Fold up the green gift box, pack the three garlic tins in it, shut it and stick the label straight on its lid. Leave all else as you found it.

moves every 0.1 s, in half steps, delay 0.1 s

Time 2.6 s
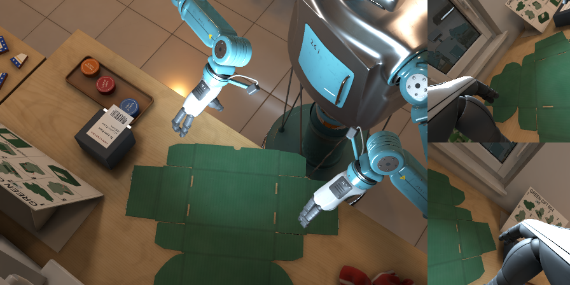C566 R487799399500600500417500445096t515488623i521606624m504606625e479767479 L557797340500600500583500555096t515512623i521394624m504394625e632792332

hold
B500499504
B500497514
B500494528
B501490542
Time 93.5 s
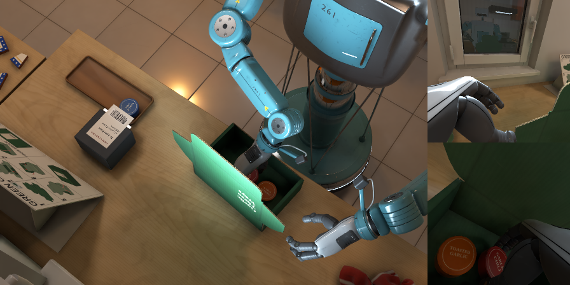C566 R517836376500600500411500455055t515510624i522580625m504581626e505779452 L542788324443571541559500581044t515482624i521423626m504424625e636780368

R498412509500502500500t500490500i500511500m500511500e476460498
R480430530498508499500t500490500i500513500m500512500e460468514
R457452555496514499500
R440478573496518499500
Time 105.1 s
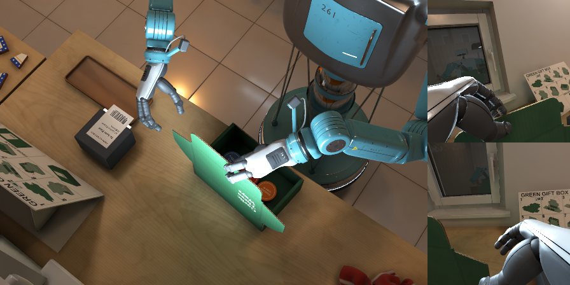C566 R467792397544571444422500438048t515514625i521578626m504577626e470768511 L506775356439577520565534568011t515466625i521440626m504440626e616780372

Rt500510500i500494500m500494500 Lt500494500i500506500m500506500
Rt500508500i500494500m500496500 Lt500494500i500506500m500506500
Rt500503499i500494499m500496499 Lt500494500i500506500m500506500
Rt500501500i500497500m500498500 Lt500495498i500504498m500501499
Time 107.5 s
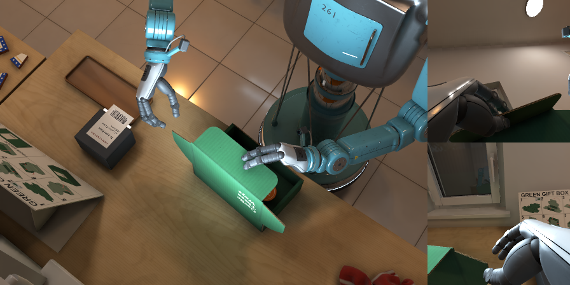C566 R467792397544571444422500438028t515526624i521568625m504568625e470767511 L515790365403519482516597517000t515460624i526449625m505445625e630816404

hold
hold
hold
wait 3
L498504496503500497500t502489496i500507498m500505498
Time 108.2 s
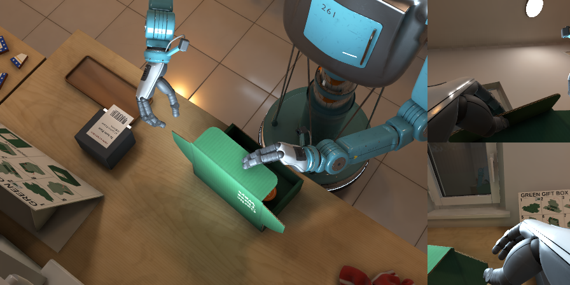C566 R467792397544571444422500438028t515526624i521568625m504568625e470767511 L515790365403519482516597517000t514459624i519447624m505445626e630816404

L500500497505498494500t500499500i500501500m500501500
L500492497509498492500t500501500i500499500m500499500
R498500499 L501486498513500487500t500501500i500499500m500498500
L503476500521500481500t500502499i500498499
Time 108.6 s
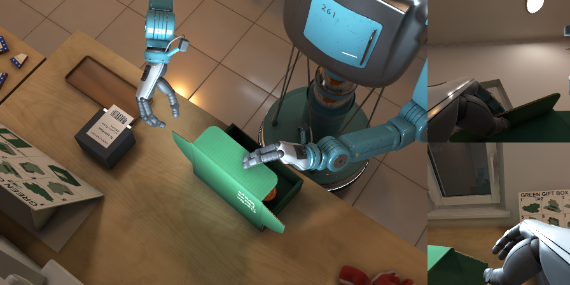C566 R467792397544571444422500438028t515526624i521568625m504568625e470767511 L515788365405525483521595522002t514461624i519444625m504443626e631815402

L504466501526500475500t500503499i500498499m500498499
L508452506527500473500t500509500i500491499m500492499
L510444510529500474500t501512501i501485500m500489500
L513436513529500474500t501510501i501489501
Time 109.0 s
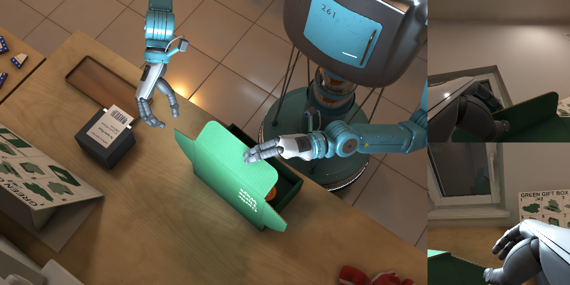C566 R467792396544571444422500438028t515526624i521568625m504568625e470767511 L516781366410542488535586537014t514466624i519438624m504438625e634811394

L518434507529500474500i501496501m500496500
L530450476530498476500
L541470443532498477500i501502500e528432438
L544490425534498481500e538432444
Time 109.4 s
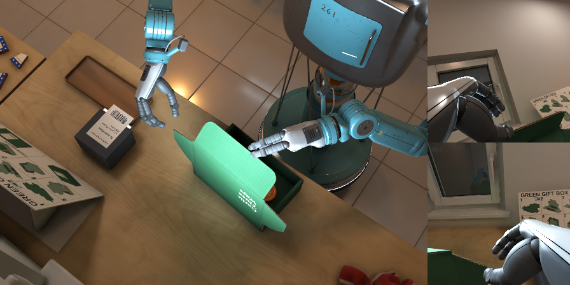C566 R467792397544571444422500438028t515526624i521568625m504568625e470767511 L523770363420560501550566557028t515474625i521431625m504431625e635796379

L540502419534498481500e536442457
L535510423535498482500e525452469
L531514427535496482500
L531522430534496481500
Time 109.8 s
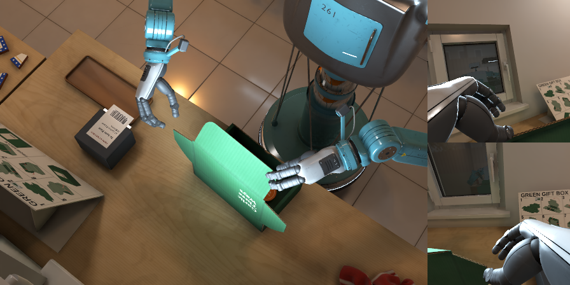C566 R467792396544571444422500438028t515526624i521568625m504568625e470767511 L531771347429568516556542571028t515474625i521432625m504431625e641786371

L530530432534498481500
L527542432534498484500
L525558435534496484500
L524576439532496483500
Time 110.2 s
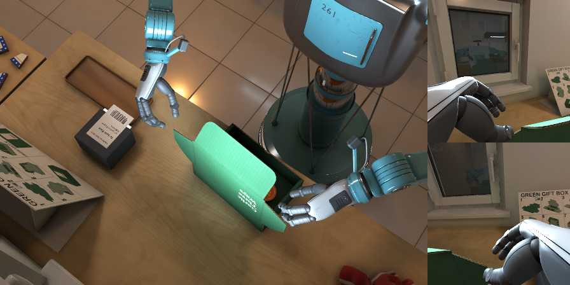C566 R467792396544571444422500438028t515526624i521568625m504568625e470767511 L537780334437571532558516580028t515474625i521432625m504431625e641781369

L522582445530498483500
L512556466517498488500
L505520488
hold
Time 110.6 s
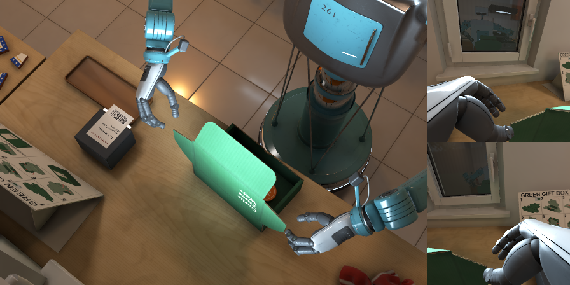C566 R467792396544571444422500438028t515526624i521568625m504568625e470767511 L540792326443571541558500581028t515474625i521432625m504431625e638780368

hold
hold
hold
R513520485t500502500i500498500m500497500 L485520511t500496500i500502500m500503500
R525538469t500504500i500495500m500495500 L471538523t500494500i500505500m500505500
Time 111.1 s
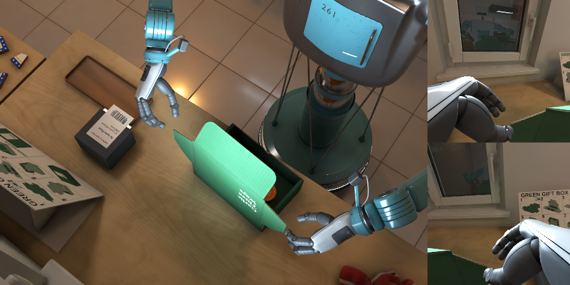C566 R467792396544571444422500438028t515526624i521568625m504568625e470767511 L540792327442571541558500582028t515474625i521432625m504431625e638780368

R532548461t500504500m500495500 L462550528t500494500m500505500
R526544465t500504500i500495500m500495500 L464544525t500495500i500505500m500505500
R518528478t500504500i500495500m500495500 L478528518t500495500i500505500m500505500
Ri500495500m500495500 L494510508t500495500i500505500m500505500
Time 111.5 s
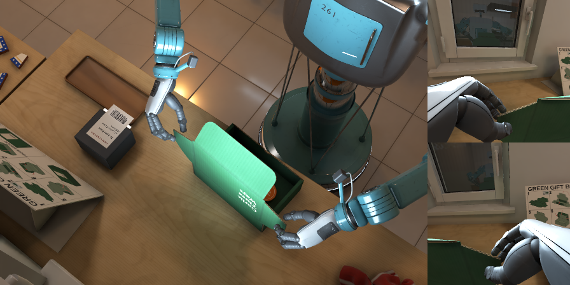C566 R473801389544571445422500438017t516530624i521562625m504562625e472773504 L533801332443571541558500582015t515467625i521438625m504438625e634785371

R500502500t499504500i500495500m500495500 Lt500495500i500505500m500505500
Rt499504500i500495500m500495500 L500500500t500494500i500505500m500505500
Rt500504500i500495500m500495500 Lt500494500i500505500m500505500
R502500501501502498500t500504500i500494500m500495500 L500500500500498500500t500495500i500506500m500506500
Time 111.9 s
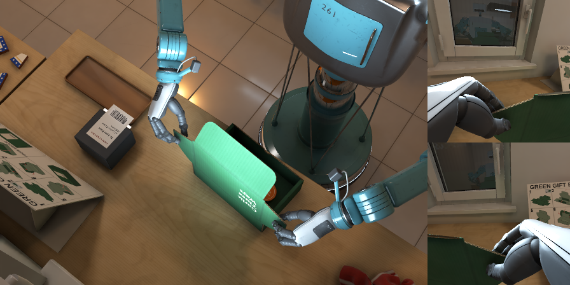C566 R473802389544571444422500438007t515534624i521557626m504556625e472774504 L533802333442571541558500582004t515462625i521443626m504443626e634786371

R509500505501514498500t500504500i500495500m500495500 L505500507500484500500t500496498i500502499m500502499
R516500508500530500500t500501500i500497499m500499499 L509502515500470500500t501491497i499503498m500503498
R520500511500538500500t501505498i499497498m501498498 L511502522500462500500t501485495i499505497m500504497
R521500509500540500500t501510496i499495497m501496497 L509500520502462501500t502485495i499507497m500506497
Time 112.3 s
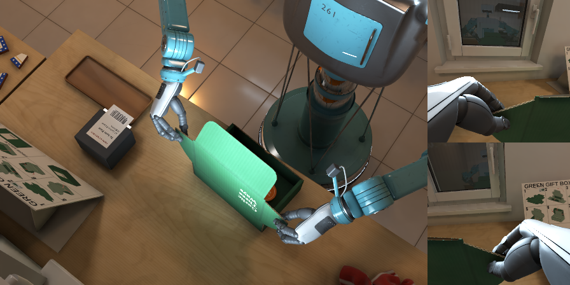C566 R475802390536571439414500449001t515537625i521551625m504554626e473777504 L534802334437571532546500589000t515460625i521446625m504444626e639789373

R522500508500540500500t502513495i499494497m501494497 L508500522502462501500
R523500506497540500500m500493497e513524475 L507502524502460501500t503487495m500508496
R528500507496538499500t503510497 L504502527500460503500
R532500505496538499500m500492496 L502502530501462506500
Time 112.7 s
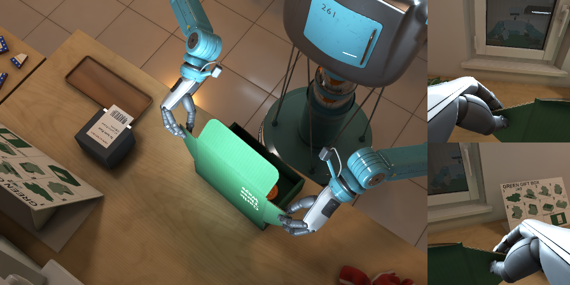C566 R478802392517570431403500476000t514539623i521551625m504555626e476782500 L536802337430570513518500598000t514458624i521446625m503442626e639795378

R534502502496538499500 L499504533501462506500
R536502501494538501500 L498504534501462506500
R535504498493536499500 L498506534501464506500e467528530
R537506496493532499500 L495506535501468506500e467524527
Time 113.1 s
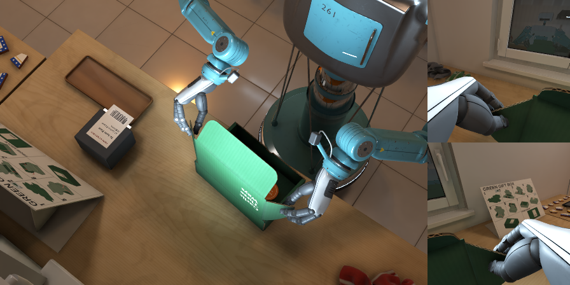C566 R483802393497568426400499504000t515539623i521552625m504553625e482789491 L536802343426567492490501600000t515458624i521445625m503444625e634802384

R538506492493526499500 L489508535499474507500
R539508488492522501500i500492497m500495498 L485510537499478507500
R540510486490520502500 L482512537499482507500
R540512486490518502500t501511496m500498499e536514460 L482514537498482509500m501503499
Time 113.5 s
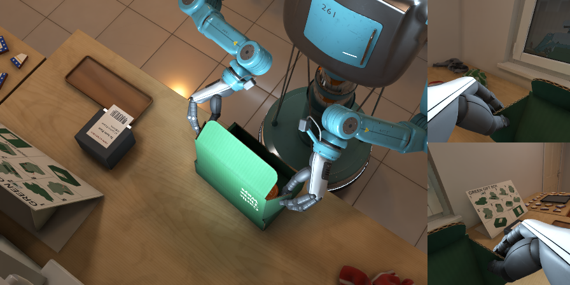C566 R488802392484564425402500521000t516539624i521553625m504551624e488793484 L536802348426563479473501596000t516458624i521444625m504446624e629806389

R537514489492514501500e534514468 L488516537498486509500
R535518495493510502500e538526482 L491520536500490510500
R536526504490504502500e539540503 L499528536500496510500t498488495
R534534509490498502500t498510496m501498499e535544521 L509534533498502509500
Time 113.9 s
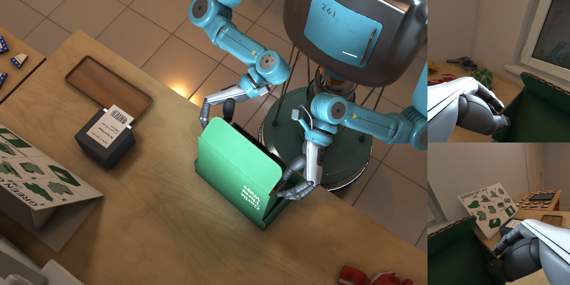C566 R494804391472558423406500534000t518539624i522555626m504552624e495797478 L534804354425557468461501592000t517458624i521442626m504445625e626810395

R531538513489492501500e530546535 L512540530497506510500
R528542513487490503500e527544546 L510544526498510512500
R524546512486488504500e527540553 L509548523498512512500
R520548511486488504500e527536556 L508550519497514513500
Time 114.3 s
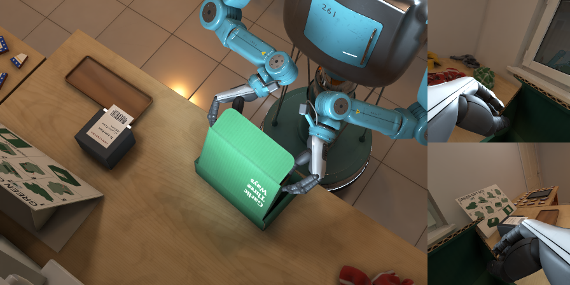C566 R500810396471548417406499533002t517538623i522557627m505553625e503808487 L539810360419548465461501592001t516458624i521440626m504444626e636815401

R515548510486486501500e524532556 L507552516497514513500t499489496i499514495m500506497
R514548509486486501500 L507552514499514514500
R512548507487486503500 L507552511500512513500
R511548506490486502500 L505550509500512510500
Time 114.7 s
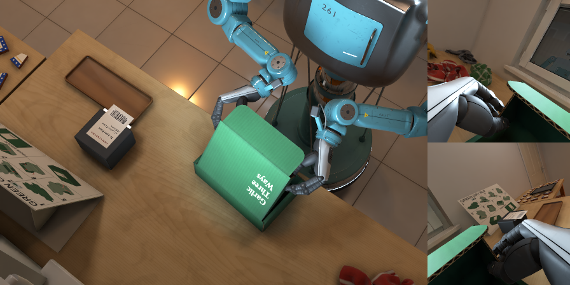C566 R502818399474537411404499528003t515538623i522558627m505555626e506813498 L542818362413537468466501594003t514460624i521440626m504443626e646816405

R507534501 L499536507e521496499
R505518497500492497500 L495518503503508500500e509494492
R505508494t502511497i498486495m500493497
Lt503487496
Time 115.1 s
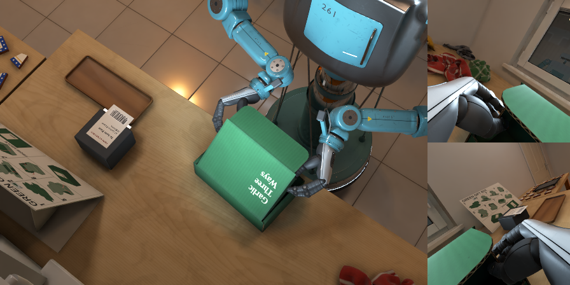C566 R503823400476533409403499525004t514537623i523558627m505555626e506813500 L543822363410533470469501595004t513460624i521440626m504443626e649816406

hold
Rt501506499i499493498m500497499 Lt501493498i500507498m500504499
Rt500501500i500500501m500501500 Lt499500500i500501500m500500501
Rt500500499i500501500 Lt500501500i500499500m500499500
Rt500499499i500500499m500502500 Lt500501500i499499500m500498500
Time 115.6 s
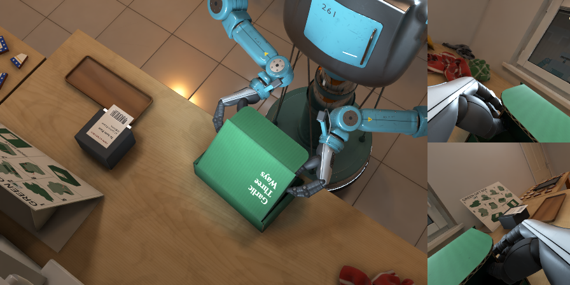C566 R503823400477534409403500524007t515536624i523560628m504556626e506813500 L543823363410533471470500595007t513462625i522438627m504442627e649816406

Rt500498500i500503500m500502500 L496506502501504498500t500501499i500499499m500498499
Rt500497500i500501499m500503500 Lt500502499i500499499m500497499
Rt500491500i500511499m500510499 Lt500509500i500495499m500493499
Rt500485501i499513497m500512499 Lt501514500i499489498m500488499
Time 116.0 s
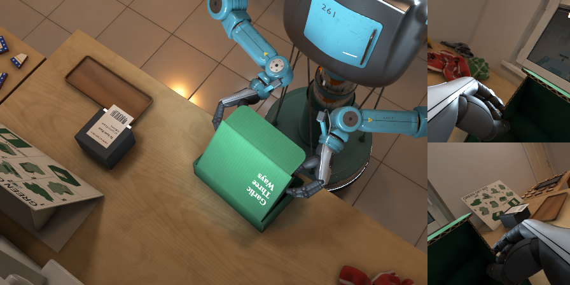C566 R503823400478534409403500523016t515532624i523565627m504561626e506813501 L542823363410534473471500596015t514465624i522434626m504438625e649816406

Rt500482501i499519497m500513500 Lt501518501i499483498m500486500
Rt500481500i498517497m500515500 Lt501515500i499483498m500487500
Rt501481500i499514500m500517500 Li500490499
Rt501481500i499512501m500518500 Li500501501
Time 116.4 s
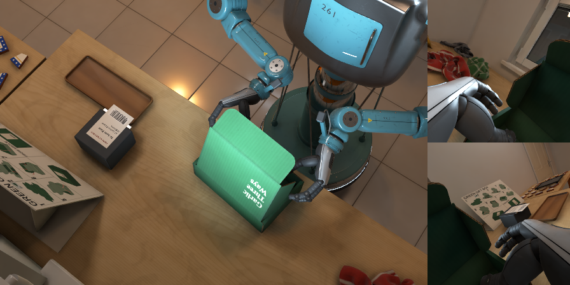C566 R504823400479534409403500523060t515509624i521587624m504581625e506813501 L542823363410534473471500596050t515484624i521415624m504422625e649816406

Rt500482500i500513502m500520500
Rt500485499i500514500m500520500 Li500505501
hold
Ri500504498
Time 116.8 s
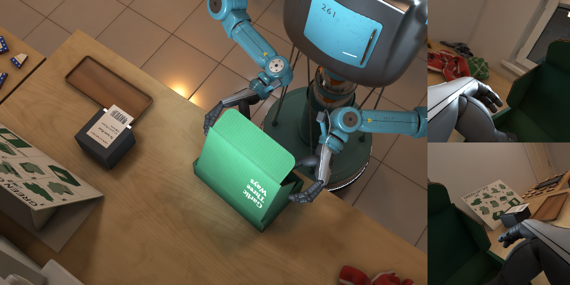C566 R503823400479534409403500523096t515490624i521603625m504603626e506813501 L542823363410534473471500596050t515485624i521420625m504421625e649816406

hold
Ri500503499
hold
hold
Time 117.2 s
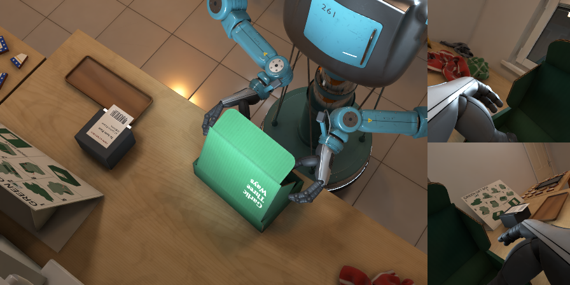C566 R503823400479534409403500523096t515488623i521603625m504606626e506813501 L542823363410534473471500596050t515485624i521421625m504421625e649816406

hold
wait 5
R504496511 L509496505
R511488527 L525488513
R515484541 L539484519
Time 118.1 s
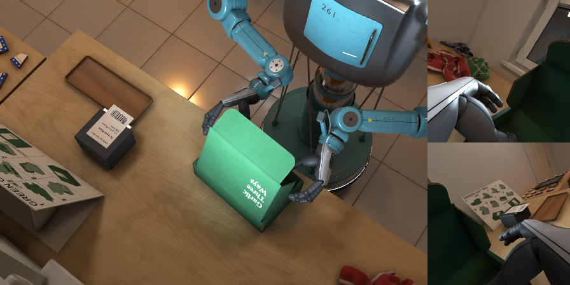C566 R504823401479534409403500523096t515488623i521605624m504606626e506813502 L543823364410534473471500596050t515485624i521421625m504421625e651816406

R516480547 L544482518
R495478550e493500549 L549474504e550482489
R460476552500496503500e471482567 L556462482500502497500e557468469
R428478531501486506500e440456567 L536442478498506493500e538464456
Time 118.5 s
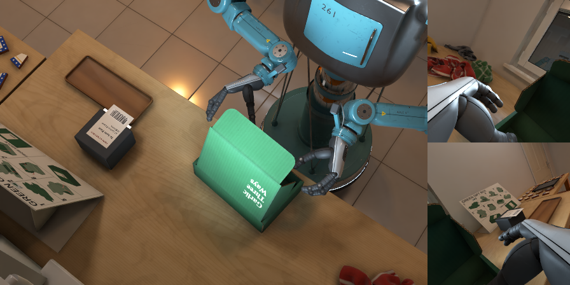C566 R506819410479535409403500523096t515488623i521605624m504606626e505813509 L552819367410534473471500596050t515485624i521421625m504421625e659814406

R411482492500472510500e421436549 L497418495495512488500e495474449
R404488460501466511500 L467402509494514485500e455482445
R411496445503464513500e450450513 L457398514496514483500e432482441
R423498437503462513500e473472501 L456396513494516482500e419476438
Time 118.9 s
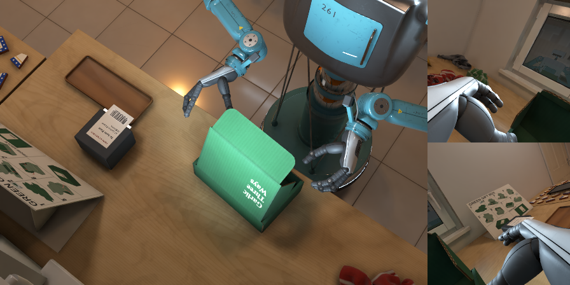C566 R487815408495534406400493503096t515488623i521605624m504606626e489800520 L552801365411542479480505598050t515485624i521421625m504421625e655807393

R431502433500462513500e480482486 L455398514494518479500e411466438
R432506429500462513500e480482468 L453404513493520476500e409456441
R436508424503462513500e485488452 L454416512492524475500e414446445
R443512422503462513500e486490435 L457432511490526474500e427442450
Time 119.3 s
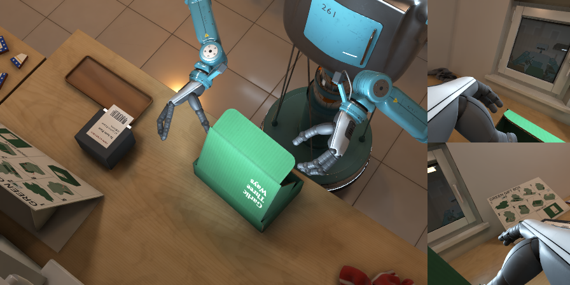C566 R473816394518536408404484475096t515488623i521606624m504606626e485796514 L543780369417554489494512599050t515485624i521421625m504421625e637798380

R450518415501462514500e492488416 L461446510492526472500
R460526413503466513500 L465458508493524474500
R476532413501470511500 L469466506492522475500
R495536418501474508500 L472470506493522476500
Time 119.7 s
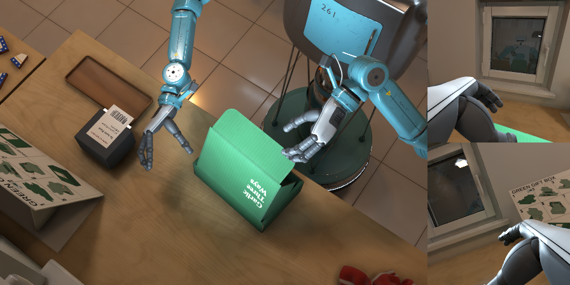C566 R465819379535539415414477454096t515488623i521606624m504606626e484795500 L536771371427568498513517598050t515485624i521421625m504421625e627789374

R527544426502482507500 L469470506492524475500
R552546434502492504500 L467468506492524475500
R567546444502498501500 L464468509492524472500
R564540454 L462474508492524472500
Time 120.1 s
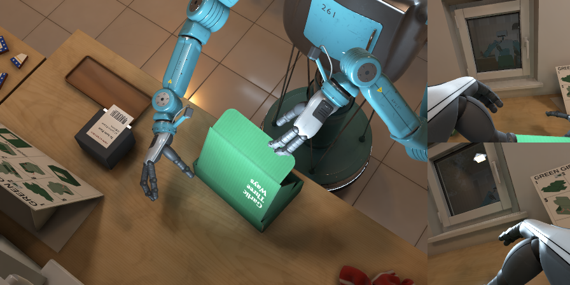C566 R469828364545541421423473442096t515488623i521606624m504606626e494796479 L530765372440580505532518593050t515485624i521421625m504421625e618779370

R540526473 L454488506490526474500
L447508505490526474500
R500502500 L435536504493524474500
R500500500 L428558503492522475500
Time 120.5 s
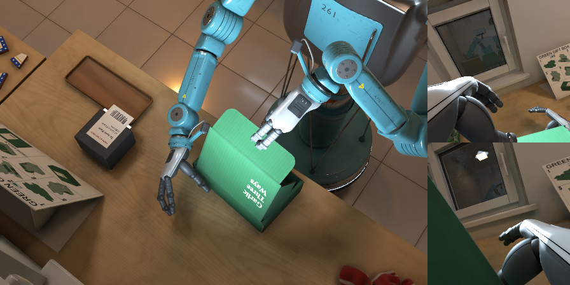C566 R477833358545541421423473442096t515488623i521606624m504606626e501798472 L521763374459591509552515584050t515485624i521421625m504421625e608768370

L425572500492522478500
L432572501492518481500
L459546500496510489500
L484516500
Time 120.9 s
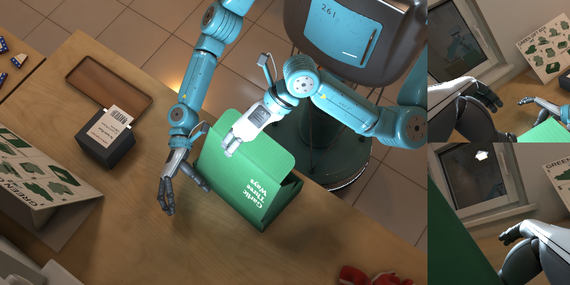C566 R477833358545541421423473442096t515488623i521606624m504606626e501798472 L506778375479597509568508573050t515485624i521421625m504421625e597767376

L498502499499500502500
hold
L500500500
hold
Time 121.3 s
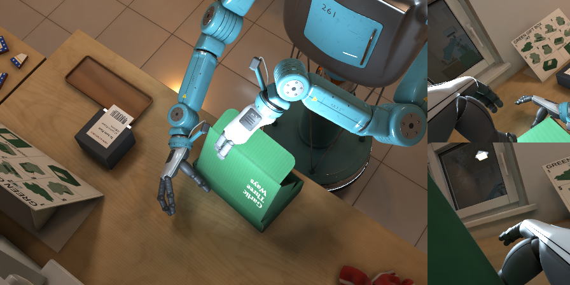C566 R477833358545541421423473442096t515488623i521606624m504606626e501798472 L505779374479597508568509573050t515485624i521421625m504421625e597767376

hold
hold
R499500502
hold
hold
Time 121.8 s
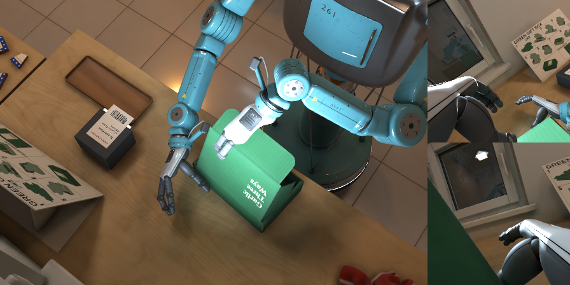C566 R477833358545541421423473442096t515488623i521606624m504606626e501798472 L505779374479597508568509573050t515485624i521421625m504421625e597767376

L502502501
R503500503 L508512509
R505500507 L516526518
R508500509 L522532523
R508498509 L522532523e521522494
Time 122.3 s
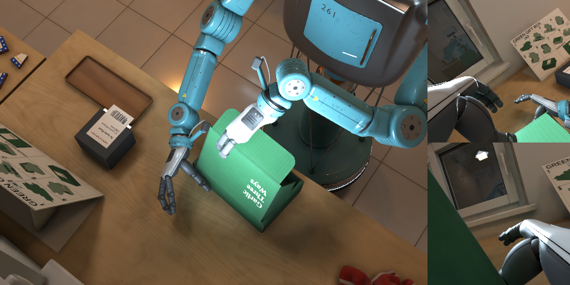C566 R478833359545541421423473442096t515488623i521606624m504606626e501799474 L507782377479597508568509573050t515485624i521421625m504421625e599771376

R506500505500498500500 L524530525499500502500
L524530525
L525530526499498502500t500502500
L524532525497498500500
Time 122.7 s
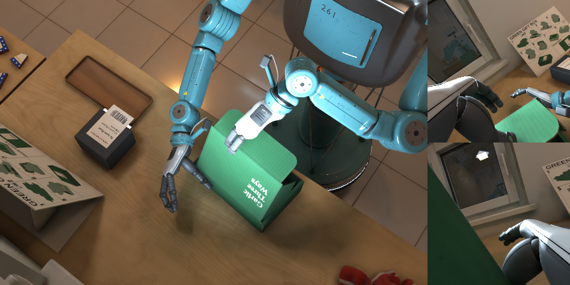C566 R479833360545541421423473442096t515488623i521606624m504606626e500800476 L511788381478597507568510573048t515484624i521421625m504421625e603775375

L522534523497500500500
R500500500 L521536522499500502500t500503501
L519546521
L519560521503500497500t501500500m500502501
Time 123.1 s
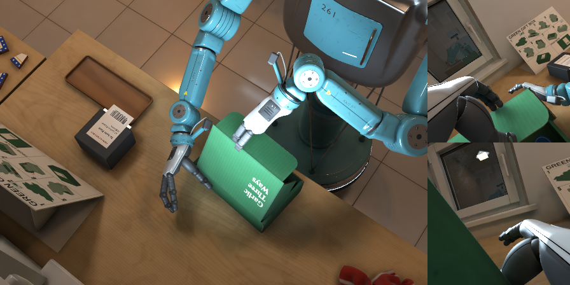C566 R479833360545541421423473442096t515488623i521606624m504606626e500800475 L516792386474596503566516573054t515486624i521421625m504413624e607781376

L519568521t500493499i500504500m500505501
L511558512501498498500t502478498i500509499m500498502
Rt501497499 L505556507492496506500t504467495i500514498m500500502
Rt502495499 L500558500483494517500t505461493i500515497m500502502
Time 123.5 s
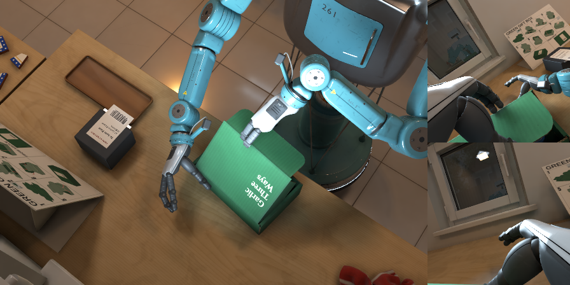C566 R478833360546541421424473441096t514492624i521606624m504606626e499799475 L521801390474596501566517573055t511495624i521427625m504424622e612787377

Rt503493498 L495556496478494523500i500512497e533538514
Rt504490497 L491552492477492525500i500510498e529534516
Rt504487496 L486544489478492523500t509460494m500499502
Rt506485496 L481540485478492523500
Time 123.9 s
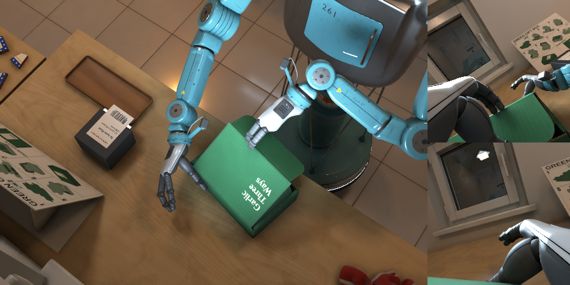C566 R477832360546541422424473441094t512497625i521606624m504606626e499799474 L522808390458589483557541571054t506497624i521430624m504426622e618794380

Rt507482495 L481538485478492523500t511458493i499509498m500500502
Rt508480494 L483542486479494522500
Rt509477493 L485546490486496514500
Rt509476492 L486554491492496509500
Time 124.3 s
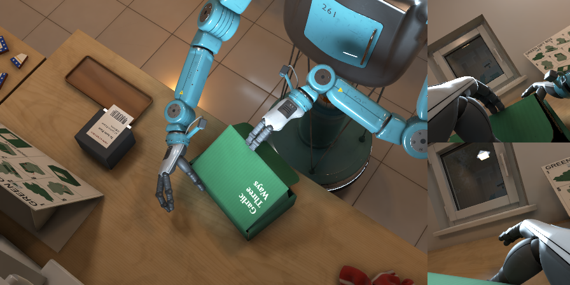C566 R476832360547541422424473440092t511498626i521606624m504606626e499798474 L521811389445577467546560565054t502497623i521430623m504425621e621799383

Rt511473491 L485556496495498506500
Rt512472490 L485554496497498503500t515459495m500500503
Rt513470489 L485536493509500492500e493496499
Rt513468488 L483518489524504481500
